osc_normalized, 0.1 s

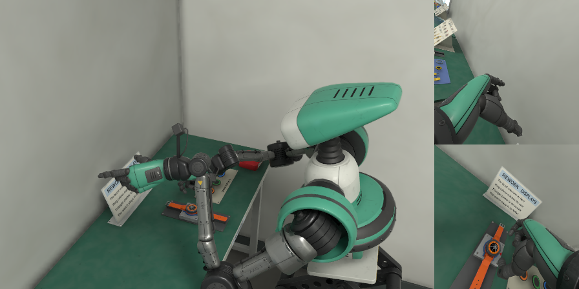R 508 -41 80, 7 3 -100, 100 -1 7, 37, tips 15 11 113, 15 83 114, 6 44 75, -10 40 66, -22 39 60. L 591 249 384, 90 -32 -29, -34 -94 -3, 72, tips 15 12 123, 15 -106 124, 6 -44 75, -10 -40 66, -22 -40 60. Base. Camera 37 1015 1048, 29 -79 -54, -94 -35 1

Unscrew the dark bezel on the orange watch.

[-0.001, 0.009, -0.041, -0.005, 0.022, 0.001, 0.22, 0.000, 0.000, 0.000, 0.000, 0.000, 0.000, 0.000, 0.000, 0.000, 0.000, 0.000, 0.000, 0.000, 0.000, 0.000, 0.000, 0.000, 0.000, 0.000, 0.000, 0.000, -0.49, 0.000, 0.000, 0.000, 0.000, 0.000, 0.000, 0.000, 0.000, 0.000, 0.000, 0.000, 0.000, 0.000, 0.000, 0.000, 0.000, 0.000, 0.000]
